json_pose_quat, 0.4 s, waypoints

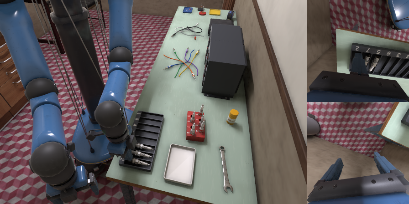R 663 -241 44, 0 0 -100, 21 98 0, 94. L 620 -55 38, 9 10 -99, -71 70 0, 0. Camera 962 -150 662, -60 35 -72, 51 86 -1
{"right": {"position": [0.663, -0.241, 0.044], "rotation": [0.001, 0.104, 0.995, 0.000], "gripper": 0.094}, "left": {"position": [0.620, -0.055, 0.038], "rotation": [0.062, -0.386, 0.920, 0.028], "gripper": 0.000}}

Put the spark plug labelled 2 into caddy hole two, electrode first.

{"right": {"position": [0.663, -0.240, 0.043], "rotation": [-0.001, 0.097, 0.995, 0.000]}, "left": {"position": [0.620, -0.055, 0.028], "rotation": [0.061, -0.385, 0.920, 0.026]}}
